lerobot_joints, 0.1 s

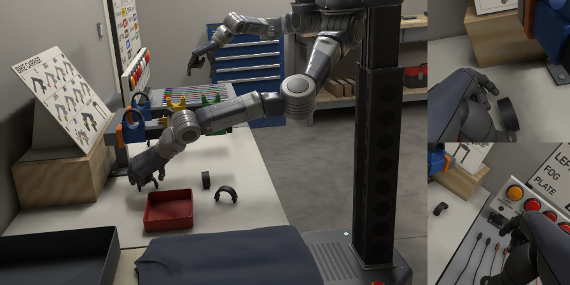R joints 67 80 -83 117 50 -66 54, 509 -220 220, 19 8 -98, 98 1 19, 49, tips 15 3 124, 15 90 126, 6 44 74, -10 40 66, -21 40 59. L joints 44 64 -73 38 91 -42 -3, 692 343 38, 9 -46 -88, -98 -19 -1, 43, tips 15 -7 124, 15 -87 125, 6 -44 74, -10 -41 66, -21 -39 60. Torso joints 575. Base. Camera 510 1534 560, -2 -94 -34, -100 5 -8
{"right_j1.pos": 66.7, "right_j2.pos": 80.3, "right_j3.pos": -82.6, "right_j4.pos": 117.1, "right_j5.pos": 50.1, "right_j6.pos": -66.4, "right_j7.pos": 54.0, "right_grip.pos": 51, "right_thumb_x.pos": 14.7, "right_thumb_y.pos": 3.3, "right_thumb_z.pos": 124.4, "right_index_x.pos": 14.8, "right_index_y.pos": 90.4, "right_index_z.pos": 125.6, "right_middle_x.pos": 6.3, "right_middle_y.pos": 43.9, "right_middle_z.pos": 73.9, "right_ring_x.pos": -9.7, "right_ring_y.pos": 39.9, "right_ring_z.pos": 66.0, "right_little_x.pos": -21.4, "right_little_y.pos": 39.5, "right_little_z.pos": 59.4, "left_j1.pos": 44.0, "left_j2.pos": 64.2, "left_j3.pos": -73.0, "left_j4.pos": 38.2, "left_j5.pos": 91.2, "left_j6.pos": -41.6, "left_j7.pos": -2.6, "left_grip.pos": 45, "left_thumb_x.pos": 15.1, "left_thumb_y.pos": -7.0, "left_thumb_z.pos": 124.3, "left_index_x.pos": 14.8, "left_index_y.pos": -86.6, "left_index_z.pos": 125.4, "left_middle_x.pos": 6.4, "left_middle_y.pos": -43.6, "left_middle_z.pos": 74.2, "left_ring_x.pos": -9.6, "left_ring_y.pos": -40.6, "left_ring_z.pos": 66.2, "left_little_x.pos": -21.4, "left_little_y.pos": -38.8, "left_little_z.pos": 59.9, "t1.pos": 574.5, "forward.pos": 0.0, "left.pos": 0.0, "turn_left.pos": 0.0}

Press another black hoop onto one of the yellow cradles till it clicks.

{"right_j1.pos": 66.7, "right_j2.pos": 80.3, "right_j3.pos": -82.6, "right_j4.pos": 117.2, "right_j5.pos": 50.1, "right_j6.pos": -66.4, "right_j7.pos": 54.0, "right_grip.pos": 51, "right_thumb_x.pos": 14.8, "right_thumb_y.pos": 3.4, "right_thumb_z.pos": 124.4, "right_index_x.pos": 14.8, "right_index_y.pos": 90.4, "right_index_z.pos": 125.6, "right_middle_x.pos": 6.3, "right_middle_y.pos": 44.1, "right_middle_z.pos": 73.1, "right_ring_x.pos": -9.7, "right_ring_y.pos": 39.8, "right_ring_z.pos": 65.9, "right_little_x.pos": -21.3, "right_little_y.pos": 39.5, "right_little_z.pos": 59.5, "left_j1.pos": 42.9, "left_j2.pos": 63.0, "left_j3.pos": -72.7, "left_j4.pos": 37.2, "left_j5.pos": 90.9, "left_j6.pos": -40.3, "left_j7.pos": -3.1, "left_grip.pos": 38, "left_thumb_x.pos": 15.1, "left_thumb_y.pos": -12.0, "left_thumb_z.pos": 124.3, "left_index_x.pos": 14.8, "left_index_y.pos": -81.6, "left_index_z.pos": 125.4, "left_middle_x.pos": 6.3, "left_middle_y.pos": -43.1, "left_middle_z.pos": 74.3, "left_ring_x.pos": -9.6, "left_ring_y.pos": -40.6, "left_ring_z.pos": 66.4, "left_little_x.pos": -21.2, "left_little_y.pos": -38.8, "left_little_z.pos": 59.9, "t1.pos": 574.5, "forward.pos": 0.0, "left.pos": 0.0, "turn_left.pos": 0.0}
